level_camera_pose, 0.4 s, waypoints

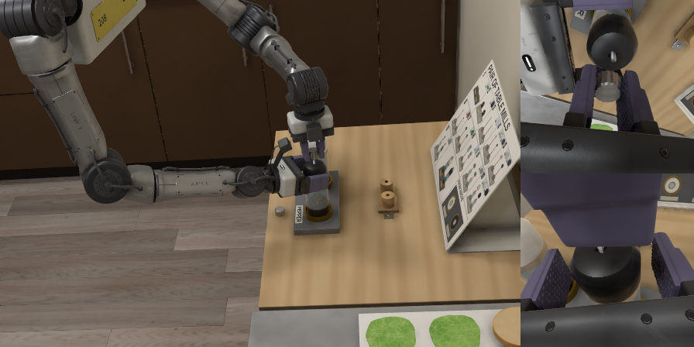R 4 1145 1631, 92 18 35, 36 0 -93, 80. L 2 1077 1617, 0 100 0, 98 0 19, 24. Base. Camera 2127, -6 57 82, 99 11 0
R501786658592518535536500407080 L501769654500600500598500519024 B500500500

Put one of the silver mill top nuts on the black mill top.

L501774657500600500598500519014
